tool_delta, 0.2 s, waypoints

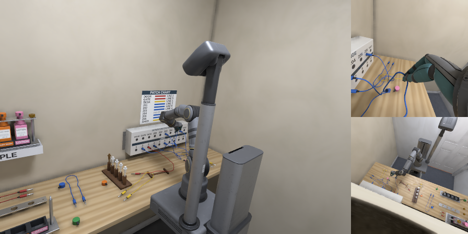R 67 486 1403, 1 84 54, 94 -19 28, 0, tips 12 35 106, 14 44 106, 6 38 53. Base. Camera 777, 3 26 96, 99 -11 0

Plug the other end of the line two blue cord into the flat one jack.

R500500500500500500501t502521492i504480491m500500500 B500500500
